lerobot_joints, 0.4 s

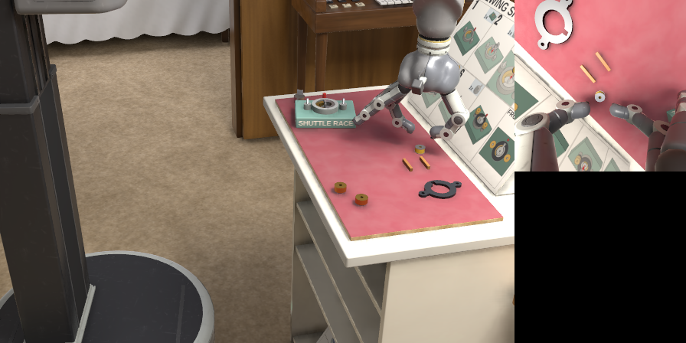R joints -12 84 -54 61 -94 -75 11, 741 -155 51, 0 0 -100, -86 51 0, 30, tips 0 -28 158, 30 125 157, 0 26 160, -30 125 157. Torso joints 904. Base. Camera 386 -1414 717, 2 86 -51, 100 -2 -1
{"j1.pos": -12.0, "j2.pos": 83.7, "j3.pos": -54.5, "j4.pos": 60.6, "j5.pos": -94.0, "j6.pos": -74.9, "j7.pos": 10.8, "grip.pos": 20, "thumb_x.pos": 0.0, "thumb_y.pos": -27.8, "thumb_z.pos": 157.9, "index_x.pos": 30.3, "index_y.pos": 124.9, "index_z.pos": 156.6, "middle_x.pos": 0.0, "middle_y.pos": 25.6, "middle_z.pos": 160.3, "ring_x.pos": -30.3, "ring_y.pos": 124.6, "ring_z.pos": 156.7, "t1.pos": 904.1, "forward.pos": 0.0, "left.pos": 0.0, "turn_left.pos": 0.0}

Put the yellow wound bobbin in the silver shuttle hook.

{"j1.pos": -11.2, "j2.pos": 86.1, "j3.pos": -53.9, "j4.pos": 58.8, "j5.pos": -93.6, "j6.pos": -73.4, "j7.pos": 10.5, "grip.pos": 20, "thumb_x.pos": 0.0, "thumb_y.pos": -27.7, "thumb_z.pos": 158.0, "index_x.pos": 30.3, "index_y.pos": 124.2, "index_z.pos": 157.0, "middle_x.pos": 0.0, "middle_y.pos": 25.3, "middle_z.pos": 160.0, "ring_x.pos": -30.3, "ring_y.pos": 124.8, "ring_z.pos": 157.2, "t1.pos": 904.2, "forward.pos": 0.2, "left.pos": 0.0, "turn_left.pos": 0.0}
